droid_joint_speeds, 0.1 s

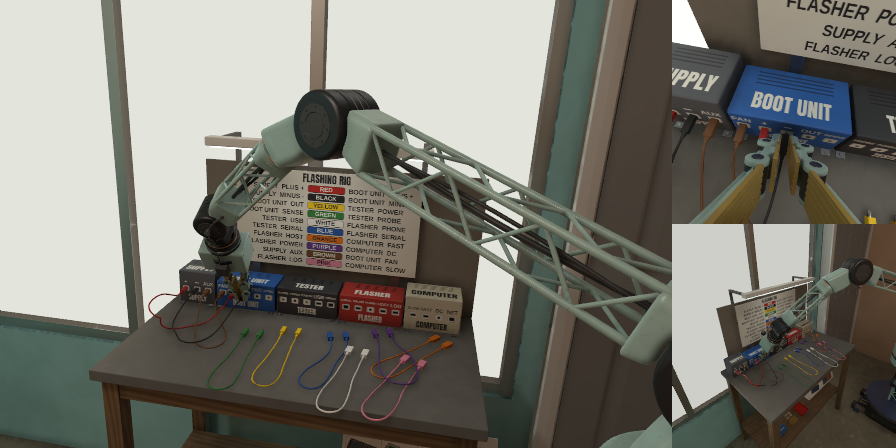R joints 33 67 62 135 -40 -93, 883 -742 71, 2 -55 -83, -100 -4 0, 11. Torso joints 149. Camera 387 553 694, 16 -95 -28, -98 -18 4

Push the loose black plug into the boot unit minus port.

[0.02, 0.02, -0.07, 0.04, -0.02, -0.06, 1.00, 0.000]
